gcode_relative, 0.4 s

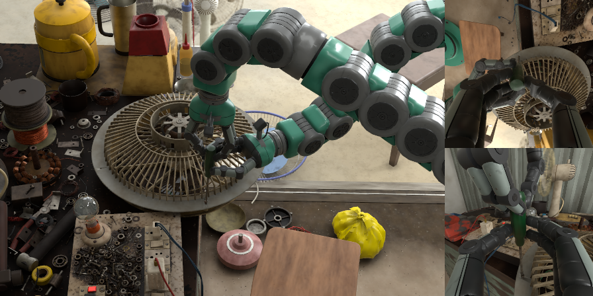R 787 242 184, 65 76 3, 76 -65 3, 18, tips 0 -18 145, 12 17 147, -12 17 146. L 792 246 228, 4 0 -100, 98 21 4, 13, tips 0 15 145, 12 -17 147, -12 -15 146. Camera 435 1195 1163, 24 -70 -67, -94 -35 3

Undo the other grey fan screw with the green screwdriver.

T1 G91 G1 X0.0 Y0.0 Z0.0 A0.0 B0.0 C0.0 S20.6
T1 M100 (thumb) 0.0 -16.7 6.4
T1 M100 (index) 0.0 13.9 3.5
T1 M100 (middle) 0.0 11.6 3.6
T2 G91 G1 X0.1 Y0.4 Z-0.9 A0.0 B0.0 C0.0 S0.4
T2 M100 (thumb) 0.0 -4.5 -3.3
T2 M100 (index) 0.0 4.1 -2.1
T2 M100 (middle) 0.0 4.6 -2.7
